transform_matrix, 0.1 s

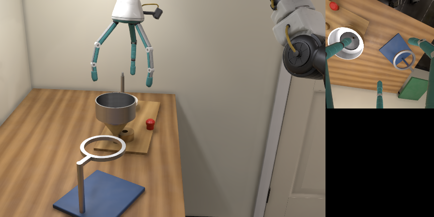R 400 -518 274, 10 10 -99, 67 73 14, 151, tips 0 -82 200, 71 41 200, -71 41 200. Base. Camera 849 322 617, -51 -75 -41, -84 55 5
matrix: -0.734 0.672 0.098 0.400 0.679 0.727 0.102 -0.518 -0.003 0.142 -0.990 0.274; gripper: 0.151; thumb: 0.000 -0.082 0.200; index: 0.071 0.041 0.200; middle: -0.071 0.041 0.200
base: 0.000 0.000 0.000

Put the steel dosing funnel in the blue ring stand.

matrix: -0.815 0.569 0.112 0.393 0.569 0.822 -0.035 -0.550 -0.112 0.035 -0.993 0.256
